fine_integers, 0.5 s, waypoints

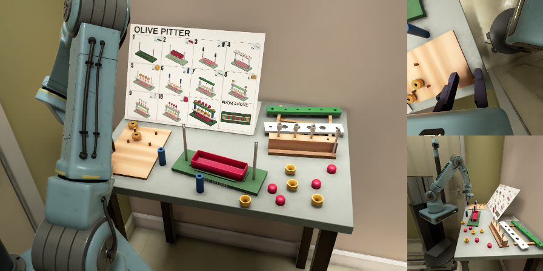R 250 299 80, 18 -40 -90, -92 -40 0, 30. Base. Camera -27 -457 736, 50 60 -62, 75 -66 -3
25020,29911,7955,23766,-15570,5534,3046,0,0,0

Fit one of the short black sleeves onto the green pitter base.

22320,33604,6721,23340,-15311,6254,3047,-7,-6,1
